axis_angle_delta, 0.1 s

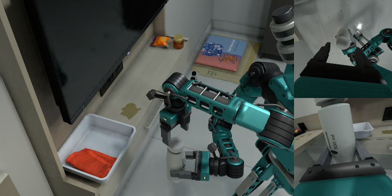R 452 -124 887, 86 -50 -7, -50 -86 1, 70. L 450 -122 1058, 0 0 -100, -92 -40 0, 77. Camera 766 567 1946, -23 -69 -69, -93 36 -5

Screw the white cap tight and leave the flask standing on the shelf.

right position: 0.0 0.0 0.1; rotation: 0.09 -0.94 -0.34 0.1; gripper: 5.5
left position: 0.0 0.0 0.0; rotation: -0.12 -0.67 -0.74 0.1
